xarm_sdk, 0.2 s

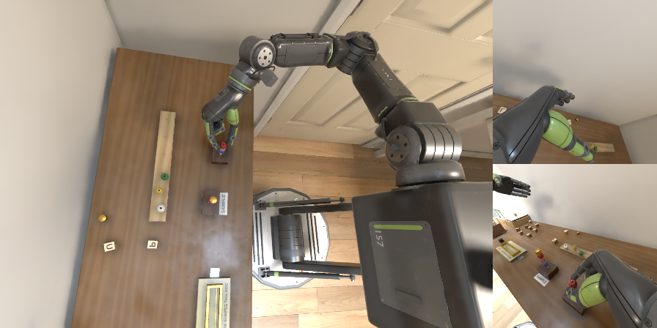R 404 -286 88, -18 68 -72, 97 26 0, 5, tips 15 33 124, 15 62 125, 7 45 62, -10 43 56, -22 42 51. L 591 108 259, -1 -95 -30, -97 -7 24, 96, tips 15 12 123, 21 -106 124, 4 -106 125, -13 -107 122, -28 -104 102. Camera 480 -100 662, -22 -22 -95, -98 5 21
right.set_servo_cartesian([404.2, -286.0, 88.4, 179.8, -44.3, 105.2])
right.set_gripper_position(44)
right.move_thumb(15.1, 33.2, 124.0)
right.move_index(15.3, 61.7, 125.5)
right.move_middle(6.7, 44.8, 62.5)
right.move_ring(-10.2, 42.8, 55.7)
right.move_little(-21.7, 41.7, 51.0)
left.set_servo_cartesian([591.2, 108.4, 258.7, 141.7, -67.6, -49.9])
left.set_gripper_position(850)
left.move_thumb(15.0, 12.0, 123.1)
left.move_index(21.1, -105.6, 124.2)
left.move_middle(4.0, -106.2, 125.3)
left.move_ring(-12.6, -106.9, 121.5)
left.move_little(-28.1, -104.4, 102.2)

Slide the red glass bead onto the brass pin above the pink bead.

right.set_servo_cartesian([404.0, -285.9, 87.9, 179.8, -44.3, 105.1])
right.set_gripper_position(0)
right.move_thumb(15.1, 40.2, 123.0)
right.move_index(16.3, 53.7, 123.5)
right.move_middle(6.7, 44.8, 62.4)
right.move_ring(-10.3, 43.1, 55.2)
right.move_little(-21.0, 40.8, 51.8)
left.set_servo_cartesian([591.0, 108.3, 258.9, 141.8, -67.7, -49.9])
